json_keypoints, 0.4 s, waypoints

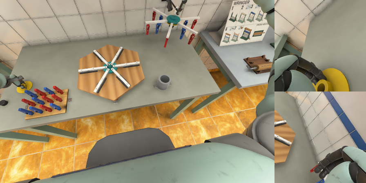R 581 -264 352, 0 0 -100, 82 57 0, 26, tips 13 20 105, 18 59 105, 3 59 105. L 570 580 16, 0 0 -100, -86 -51 0, 23, tips 13 -22 104, 18 -57 105, 3 -58 105. Base. Camera 108 -13 587, 46 -11 -88, -19 -98 2
{"right": {"points": [581.1, -264.2, 472.1, 561.9, -277.0, 352.1, 599.8, -250.8, 352.1], "thumb": [12.7, 20.0, 104.7], "index": [17.7, 58.7, 105.0], "middle": [3.1, 58.7, 105.5]}, "left": {"points": [570.3, 579.6, 136.2, 551.9, 568.9, 16.2, 588.7, 590.5, 16.2], "thumb": [12.8, -22.3, 104.3], "index": [18.0, -56.7, 105.1], "middle": [3.0, -58.5, 104.7]}, "base": [0.0, 0.0, 0.000]}

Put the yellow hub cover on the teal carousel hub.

{"right": {"points": [581.0, -264.2, 472.1, 561.8, -277.0, 352.1, 599.6, -250.9, 352.1], "thumb": [12.9, 20.4, 104.7], "index": [17.7, 58.8, 105.0], "middle": [3.2, 58.8, 105.5]}, "left": {"points": [570.3, 566.9, 165.1, 558.2, 559.9, 45.1, 582.4, 574.1, 45.1], "thumb": [13.0, -28.4, 103.2], "index": [17.8, -52.3, 104.4], "middle": [3.1, -56.1, 103.9]}}
